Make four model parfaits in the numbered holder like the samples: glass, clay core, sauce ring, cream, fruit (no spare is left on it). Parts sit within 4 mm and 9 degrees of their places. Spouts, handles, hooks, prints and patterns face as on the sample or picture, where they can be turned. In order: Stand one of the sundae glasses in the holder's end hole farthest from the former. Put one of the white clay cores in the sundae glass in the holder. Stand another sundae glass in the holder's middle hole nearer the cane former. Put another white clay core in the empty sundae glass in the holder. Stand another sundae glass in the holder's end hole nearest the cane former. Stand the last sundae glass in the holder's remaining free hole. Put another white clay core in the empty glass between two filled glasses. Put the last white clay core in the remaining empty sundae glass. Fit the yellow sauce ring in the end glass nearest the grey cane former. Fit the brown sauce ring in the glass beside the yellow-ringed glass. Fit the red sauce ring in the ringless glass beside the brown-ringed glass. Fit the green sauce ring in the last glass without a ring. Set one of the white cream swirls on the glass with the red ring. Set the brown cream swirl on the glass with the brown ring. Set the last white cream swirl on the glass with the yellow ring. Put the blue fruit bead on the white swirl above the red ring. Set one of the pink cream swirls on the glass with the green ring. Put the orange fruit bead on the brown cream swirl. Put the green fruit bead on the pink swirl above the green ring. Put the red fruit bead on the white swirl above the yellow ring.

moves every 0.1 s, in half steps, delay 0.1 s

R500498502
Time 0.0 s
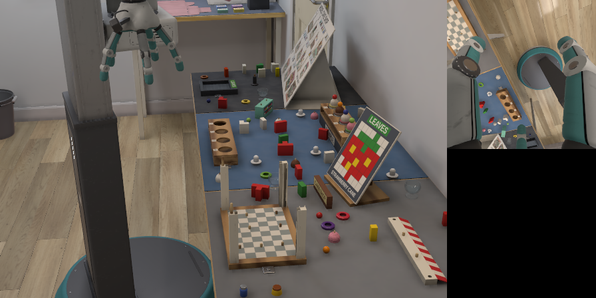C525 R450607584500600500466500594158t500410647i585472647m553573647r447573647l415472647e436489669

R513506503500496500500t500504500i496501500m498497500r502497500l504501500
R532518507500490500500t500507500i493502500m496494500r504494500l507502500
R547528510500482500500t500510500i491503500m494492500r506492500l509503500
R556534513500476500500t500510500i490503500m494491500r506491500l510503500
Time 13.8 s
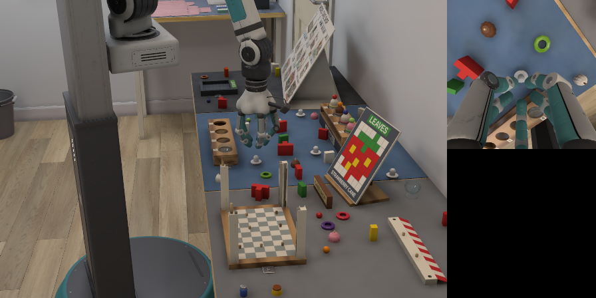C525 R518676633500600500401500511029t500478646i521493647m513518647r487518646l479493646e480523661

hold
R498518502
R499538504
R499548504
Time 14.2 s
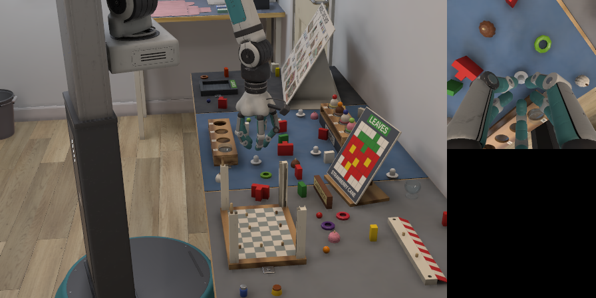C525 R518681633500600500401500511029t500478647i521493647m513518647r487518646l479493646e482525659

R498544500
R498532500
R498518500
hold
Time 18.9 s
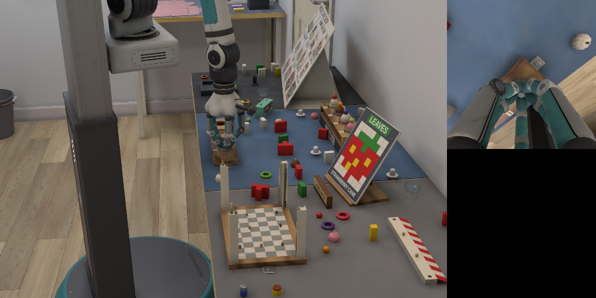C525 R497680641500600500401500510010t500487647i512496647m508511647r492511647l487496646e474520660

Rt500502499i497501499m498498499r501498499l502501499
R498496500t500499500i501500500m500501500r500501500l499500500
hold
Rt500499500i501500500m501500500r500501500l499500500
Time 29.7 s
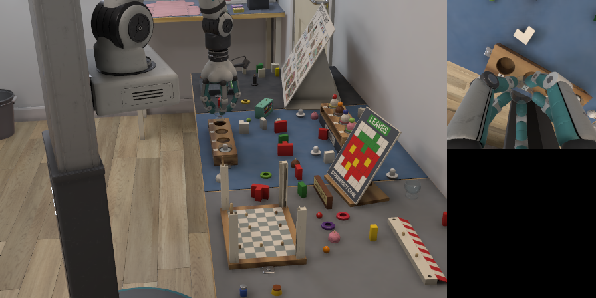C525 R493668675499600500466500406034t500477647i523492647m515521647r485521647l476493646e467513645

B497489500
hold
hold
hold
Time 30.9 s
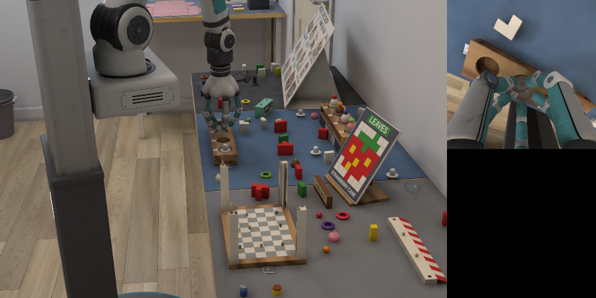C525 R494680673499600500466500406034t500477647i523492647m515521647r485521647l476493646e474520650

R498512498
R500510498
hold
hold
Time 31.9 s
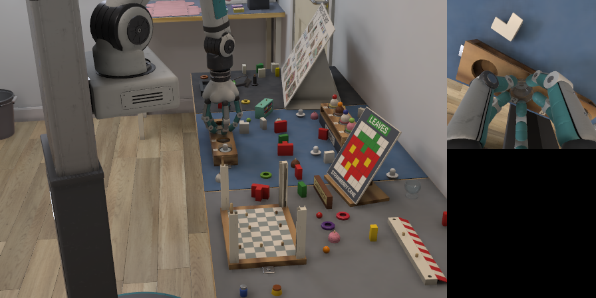C525 R494682673500600500466500406037t500475647i525492647m515522647r484522647l475492647e475521651

Rm501501499r499501499l499500499
Rt500495500i505499500m503504500r497504500l495499500
Rt500491500i507498500m504505500r496505500l493498500
Rt500493500i506498500r497504500
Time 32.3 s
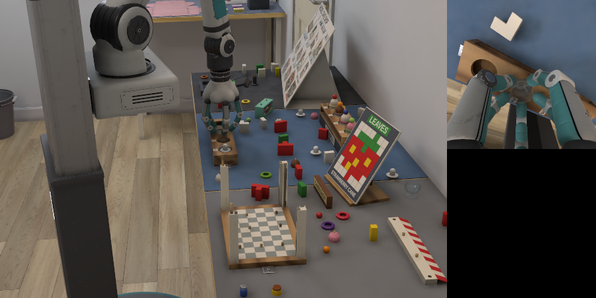C525 R494682673499600500466500406042t500472647i527491647m517524647r483524647l472491646e475521651

Ri503499500m502502500l497499500
R500494498t500503500i497501500m499498500r501498500l502500500
R500474498t500507500i494502500m496494500r504495500l506502500
R506454499t500510500m494492500r506492500l509503500
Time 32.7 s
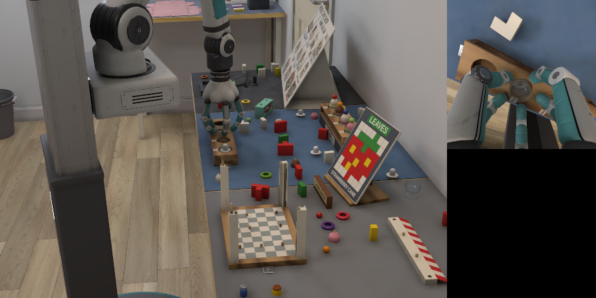C525 R494681673499600500466500406049t500468647i530490647m519526647r481526647l469490646e474520650

R536452498t500505500i495502500m497496500r503496500l504501500
R569462500t500505500i495502500m497496500r503496500l504501500
R594486500t500502499i498501499m499498499r501498499
R604506498t500505498i494502497m496494497r504494497l506502498
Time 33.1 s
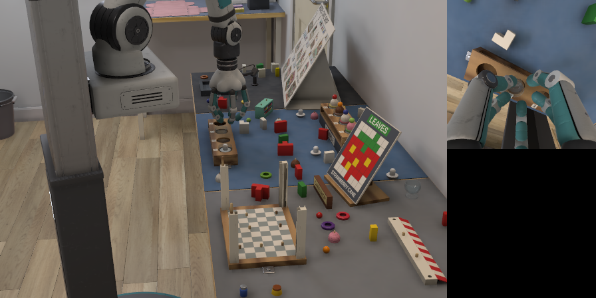C525 R507672673499600500466500406032t500477647i523493647m514520647r486520647l476492646e476517644

R607510494500496498500t500501500i498500500m499499500r501499500l502501500
R608502487500494498500t500501500i498500500m499499500r501499500l501501500
R605490482500492498500t500503499i495501498m497496498r503497498l504502498
R603482476502492498500t500499500i501500500m501500500r500501500l499500500
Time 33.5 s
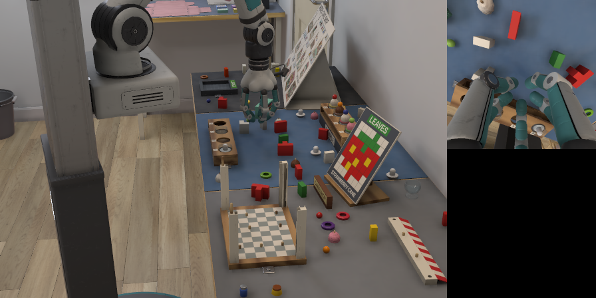C525 R528674672499600500468500405028t500478646i521493646m513518646r487518646l478493646e487523642

R600474473502492500500i501500501m501501501r499501501l500500501
R598468471500490500500
R598464469500490498500t500499501
R595462468500492498500
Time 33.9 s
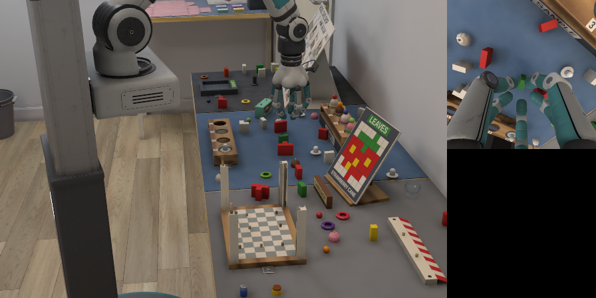C525 R552667666500600500476500403029t500477646i521493647m513518646r487518646l478493647e494526636

R595460466500490498500
R595460466500490500500
R597462465500490500500
R595464464500492498500
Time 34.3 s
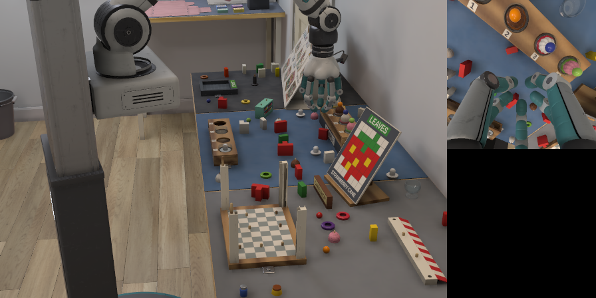C525 R571660660499600500482500402029t500477647i521493647m513518647r487518646l478493647e500531632

R593470458500492498500
R589478448500492500500
R582494434500492500500
R571508422500492498500
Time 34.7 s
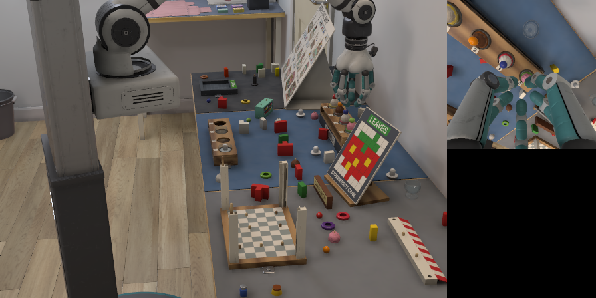C525 R591655650499600500488500401029t500477647i521493647m513518647r487518646l478493647e509539627

R556526415500494498500
R540538410500496498500
R528548408
R519552408
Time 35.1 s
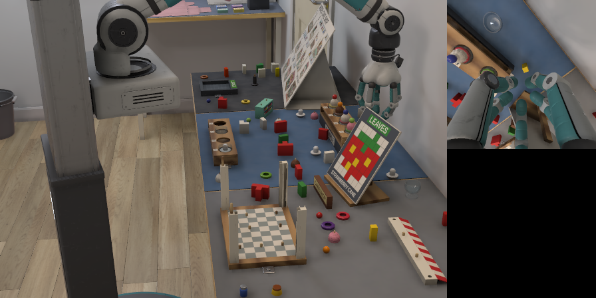C525 R603663629500600500492500400029t500477647i521493647m513518647r487518646l478493647e516548618

R514554411
R513552416
R510542430
R508528449
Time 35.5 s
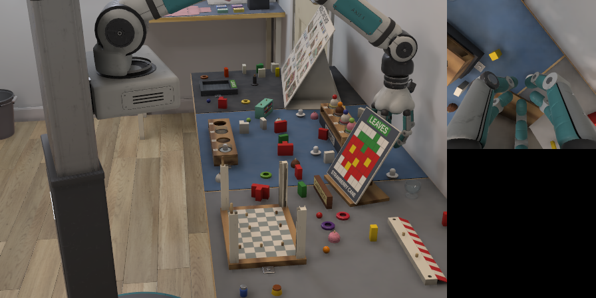C525 R606673613500600500492500400029t500477647i521493647m513518647r487518646l478493647e520556610

R503514475
hold
hold
hold
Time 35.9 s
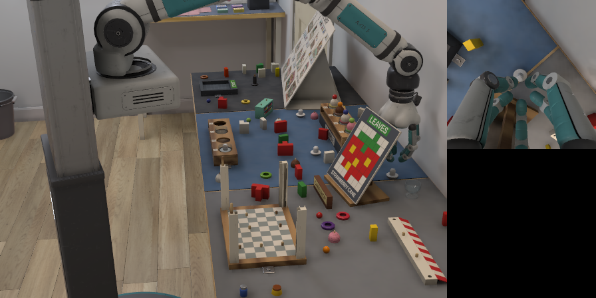C525 R607676608500600500492500400029t500477647i521493647m513518647r487518646l478493647e521558608

hold
hold
R497496503
hold
hold
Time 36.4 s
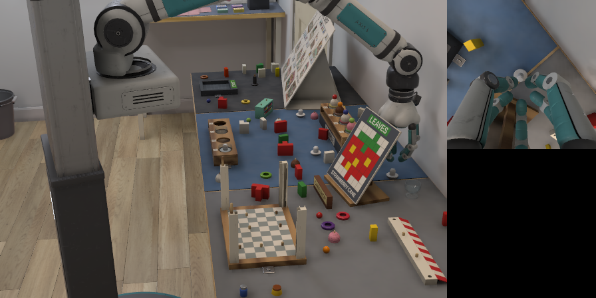C525 R606676608500600500492500400029t500477647i521493647m513518647r487518646l478493647e520557609

hold
R496518501
R496538501
R496548501
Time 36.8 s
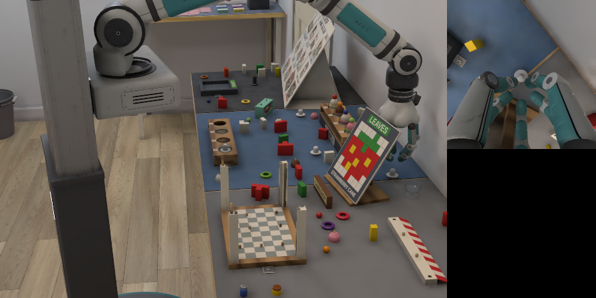C525 R606678609500600500492500400029t500477647i521493647m513518647r487518646l478493647e521560609

R498544498
R498532498502500500500
R498518498
R498506500
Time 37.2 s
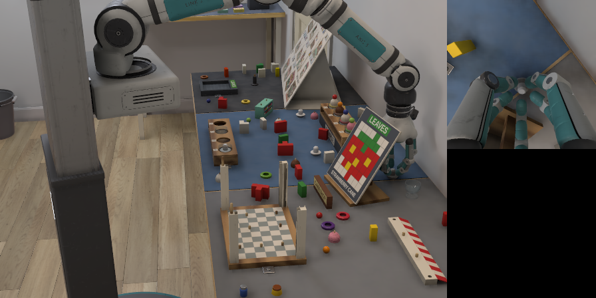C525 R606687609500600501492501400029t500477647i521493647m513518647r487518646l478493647e523565609

hold
R498498500
hold
Rt500502500i498501500m499499500r501499500l502500500
Rt500505500i495502500m497496500r503496500l505501500
Rt500505500
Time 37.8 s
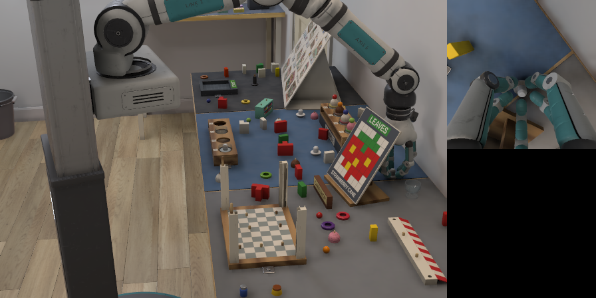C525 R606688609500600501492501400027t500479647i520494647m513517647r487517647l480493647e523565609

Rt500505500i495501500m497496500r503496500l505502500
Rt500505500i495501500m497496500r503496500l505502500
Rt500505500i495501500m497496500r503496500l505502500
Rt500505500i495502500m497496500r503496500l506502500
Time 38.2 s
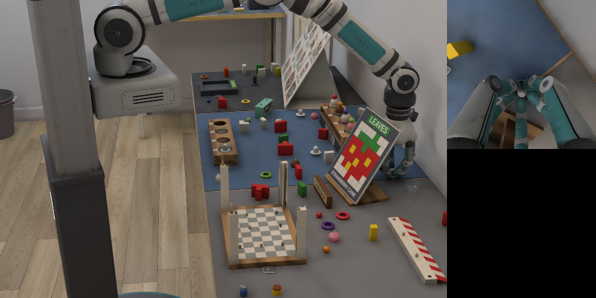C525 R606688609500600501492501400016t500485647i515495647m510513647r490513647l485495647e523565609

Rt500505500i494502500m496495500r503496500l506502500
Rt500502499i497501499m498498499r501498499l503501499
Rt500505497i493502495m496494495r504494496l507502495
Rt500507495i490503492m494491492r507491493l511503492
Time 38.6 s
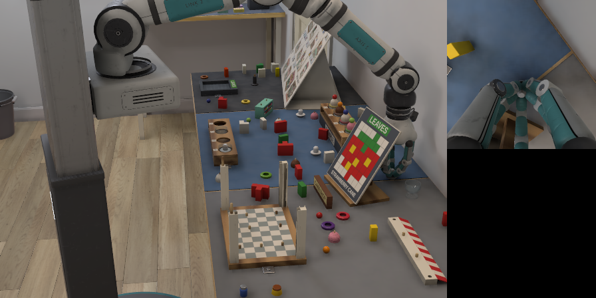C525 R606687609500600501492501400012t500487648i513496648m508512648r491512648l487496648e523565609

Ri490503494r506492494
Rm494492494l509503494
Ri491503495m494492495l509503495
hold
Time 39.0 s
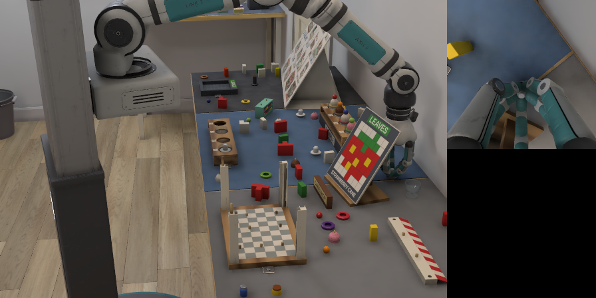C525 R606688609500600501492501400011t500487646i512496647m508511646r492511646l488496646e523565609

R498494500
R497474505
R497452513
R494432540
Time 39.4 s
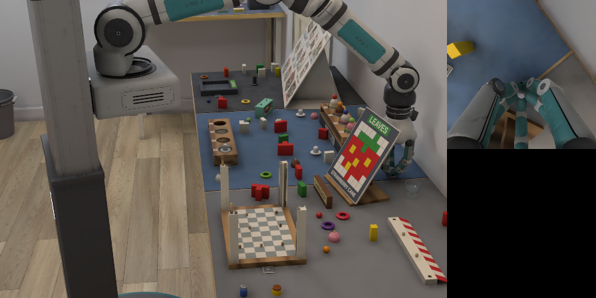C525 R606683610500600501492501400011t500487646i512496647m508511646r492511646l488496647e522561609

R489426566
R487426583498500500500
R484430587
R471436586
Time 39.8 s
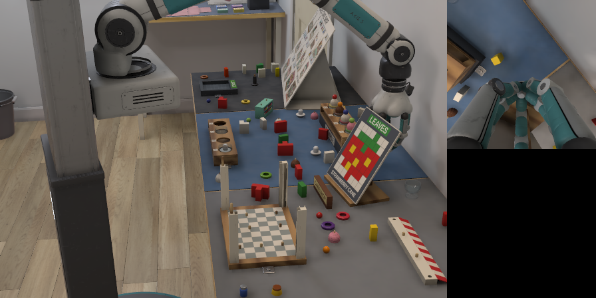C525 R604667626500600500493500400011t500487646i512496647m508511646r492511646l488496647e517551617

R454442581
R431452572
R415460561
R404472547
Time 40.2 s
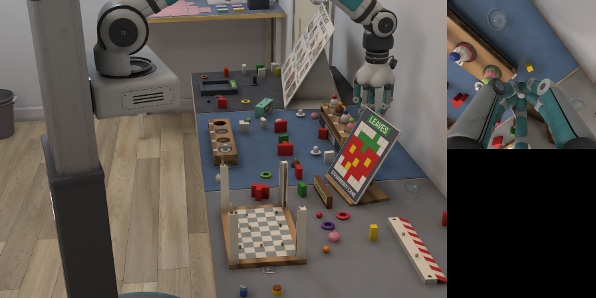C525 R590657642500600500492500400011t500487646i512496647m508511646r492511646l488496647e507537624

R397482534
R391490527
R388492524m495492495
R388492522
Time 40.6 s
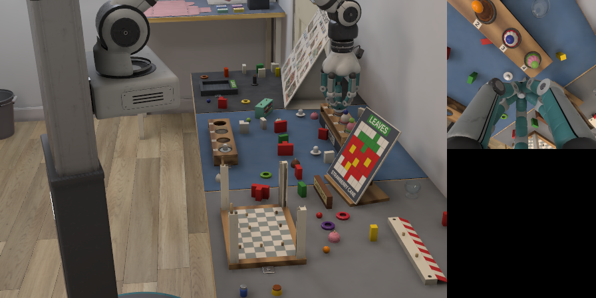C525 R570655649501600500492500400011t500487646i512496647m508511646r492511646l488496647e494524627

R390492521
R390494523
R390496523
R391502525
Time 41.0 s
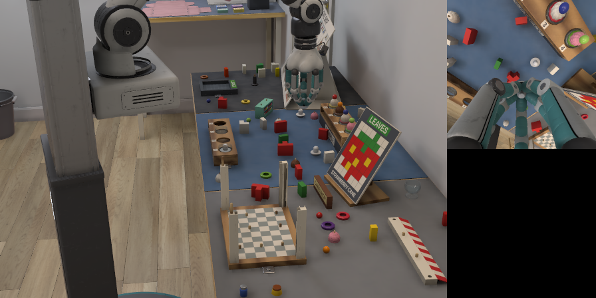C525 R546654654501600500492500400011t500487646i512496647m508511646r492511646l488496647e481514628

R391506527
R394514531
R396522532
R399530536
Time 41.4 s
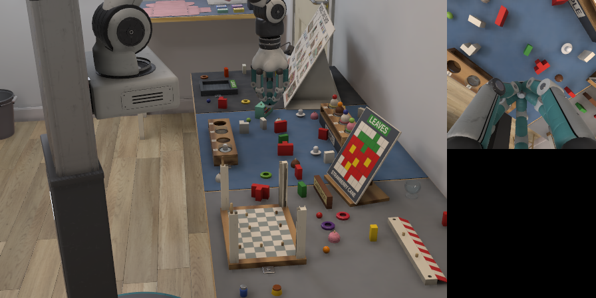C525 R523656661501600500492500400011t500487646i512496647m508511646r492511646l488496647e472510631

R402534537
R406540538
R411542535
R429536529
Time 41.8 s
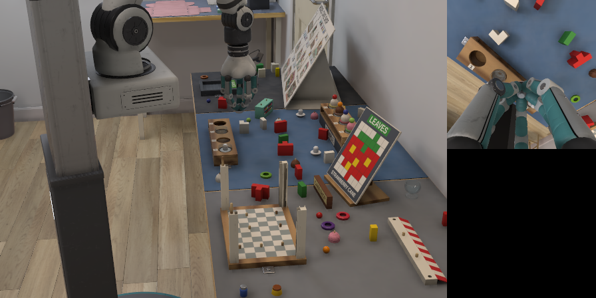C525 R500666670500600499492499400011t500487646i512496647m508511646r492511646l488496647e468512639

R449524521
R473512510
hold
hold
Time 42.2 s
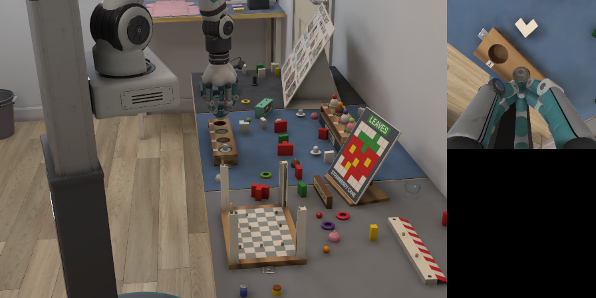C525 R494669673500600500492500400011t500487646i512496647m508511646r492511646l488496647e467513643

hold
hold
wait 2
R499500496
Rm496492496r506493495l509504495
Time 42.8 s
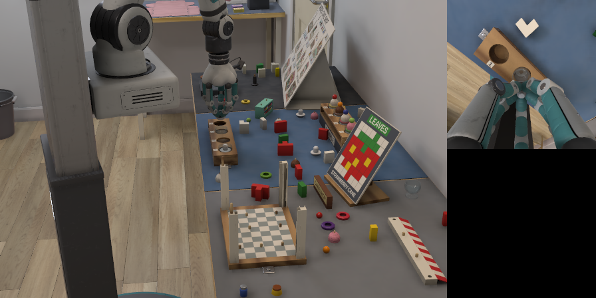C525 R494669673500600500492500400011t500487646i512496647m508511646r492511646l488496647e467513643

hold
R500498498
hold
R500510498
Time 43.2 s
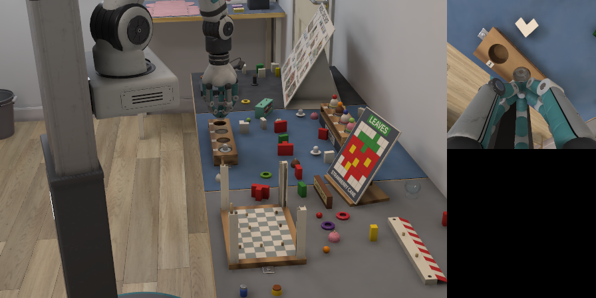C525 R494669673500600500492500400011t500488646i512496647m508511647r492511646l488496647e467513643

R502532500
R502544502
R502538500
R500526498
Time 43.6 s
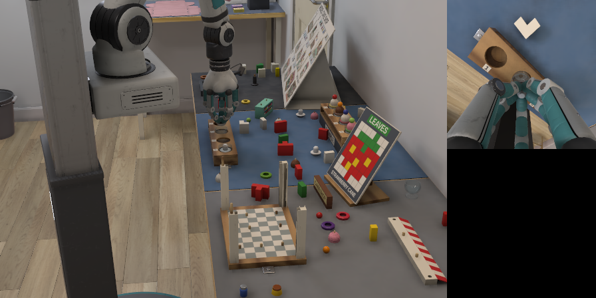C525 R494676674500600500492500400011t500488646i512496647m509511647r492511646l488496647e473518649

R499516496
R500508498
hold
Rm495492495l509502495
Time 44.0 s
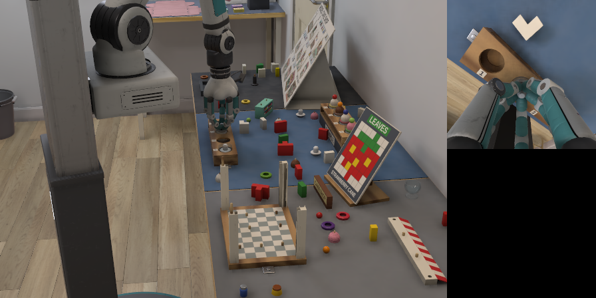C525 R494680674500600500492500400011t500488646i512496647m508511647r492511646l488496647e474520650

hold
hold
Rt500503499i495502498m497496498r503496498l504501498
R498496498t500501500i499500500m500500501r501500500l500501500
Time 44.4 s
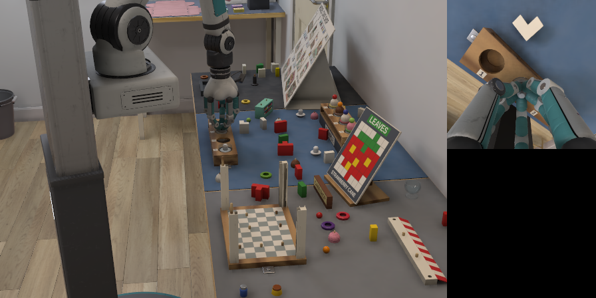C525 R494680674500600500492500400011t500487646i512496647m508511647r492511646l488496647e474520650

Rt500499500i501500500m500501500r500501500l499500500
Rm501501500r500501500
Rt500499499i501500499r499501499l499500499
Rt500499499m501501499l499499499
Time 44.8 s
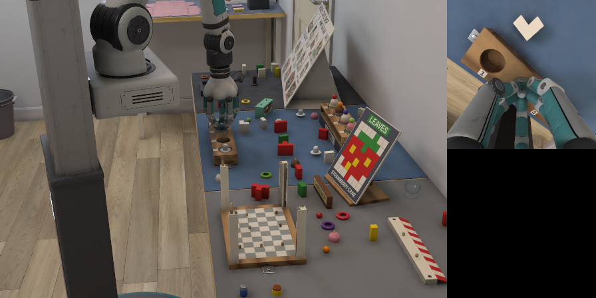C525 R494679674500600500492500400014t500486647i514495647m509512647r492513647l486496647e474520650

Rt500494499i505498499m503504499r497504499l495498499
Rt500491500i507498500m505507499r495506500l493497500
Rm504505500
Rm503504501r497503501
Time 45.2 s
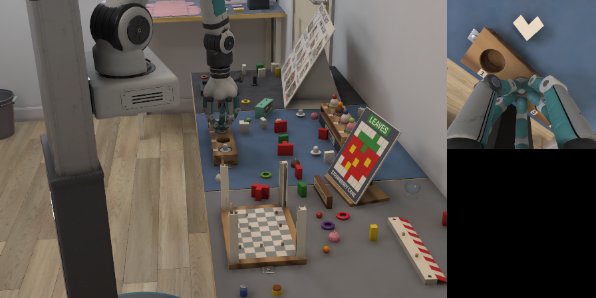C525 R494679674500600500492500400027t500478646i519494646m513517646r488517646l481494646e474520650

Ri504499501l497499501
R500482498t500496500i507498500m502504500r497503500l495498500
R502458498t500493500i511496500m504506500r496506500l492498500
R526446497500496500500i508497500m504506500r496506500l493498500
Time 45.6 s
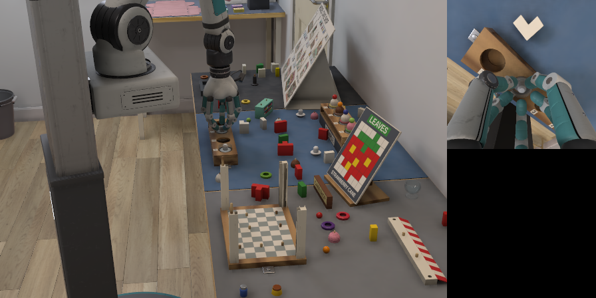C525 R495675674500600500492500400036t500474646i525492646m515521646r485520646l476492646e471517647

R558450494500490500500i504498500
R586466492500484500500i501500500
R599484493500478500500
R605492492500474500500
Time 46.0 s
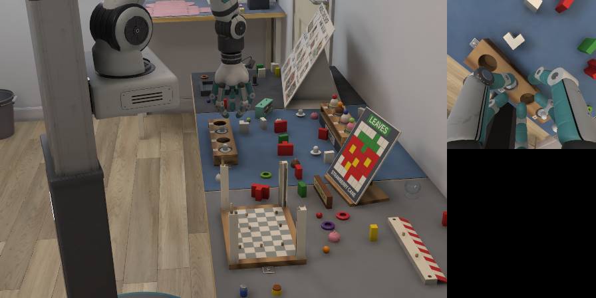C525 R511668673500600500504500400045t500470646i529490646m518525647r482524647l471491647e475515641

R604488488502472500500
R603484486502470502500
R603480484503470503500
R603480484503470503500
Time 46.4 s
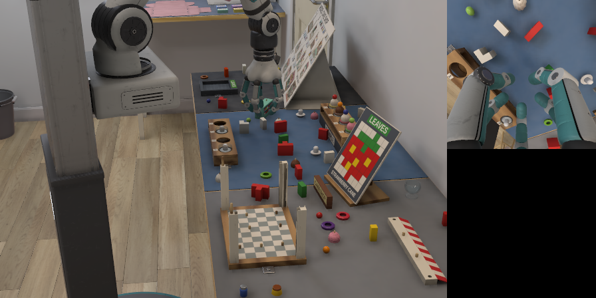C525 R534665671497600501525502403045t500470646i529491646m518525647r482525647l471491647e484520638

R603478484505468503500
R601478487505468503500
R601478487503468503500
R603478486503468503500
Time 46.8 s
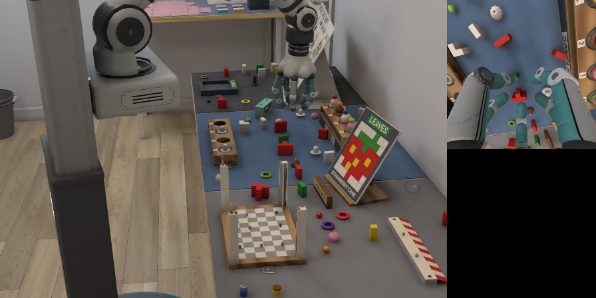C525 R553661668494600503545506411045t500470646i529491646m518525647r482525647l471491647e494526635

R603478484503468503500
R601480485501470504500
R601486487500470502500
R602498491500472500500
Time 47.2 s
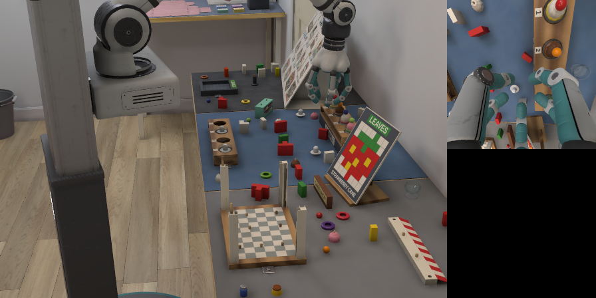C525 R575657665490599502564508424045t500470646i529491646m518525647r482525647l471491647e505538634

R603510493500472500500
R596528498500474500500
R584544503502478498500
R562548505502486498500
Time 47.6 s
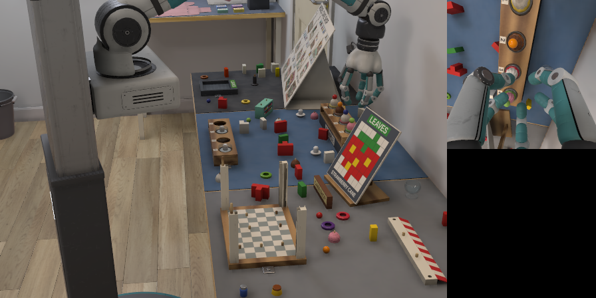C525 R597662665488599500578509438045t500470646i529491646m518525647r482525647l471491647e517559635

R540540506
R519524504
hold
hold
